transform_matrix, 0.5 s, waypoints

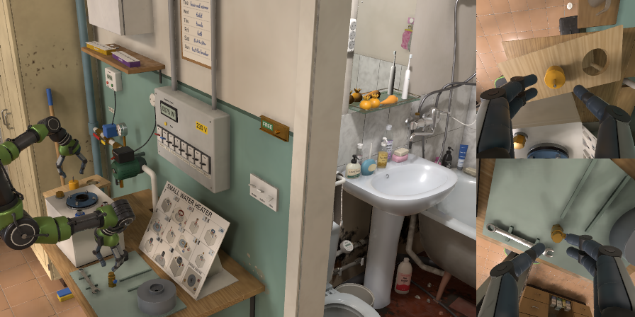R 456 -208 99, -1 0 -100, 37 -93 0, 32, tips 0 -25 146, 12 24 146, -12 24 147. L 649 322 227, 0 0 -100, 92 -40 0, 56, tips 0 37 145, 12 -36 147, -12 -36 146. Base. Camera -408 -1610 1207, 68 62 -40, 67 -74 1
right matrix: 0.930 0.366 -0.005 0.456 0.366 -0.930 -0.002 -0.208 -0.006 0.000 -1.000 0.099; gripper: 0.032; thumb: 0.000 -0.025 0.146; index: 0.012 0.024 0.146; middle: -0.012 0.024 0.147
left matrix: 0.399 0.917 -0.002 0.649 0.917 -0.399 -0.002 0.322 -0.002 -0.001 -1.000 0.227; gripper: 0.056; thumb: 0.000 0.037 0.145; index: 0.012 -0.036 0.147; middle: -0.012 -0.036 0.146
base: 0.000 0.000 0.000

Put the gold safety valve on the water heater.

right matrix: 0.931 0.366 -0.003 0.458 0.366 -0.931 0.000 -0.209 -0.003 -0.001 -1.000 0.065
left matrix: 0.402 0.915 -0.001 0.649 0.915 -0.402 0.000 0.322 0.000 -0.001 -1.000 0.227; index: 0.012 -0.036 0.146; middle: -0.012 -0.036 0.147
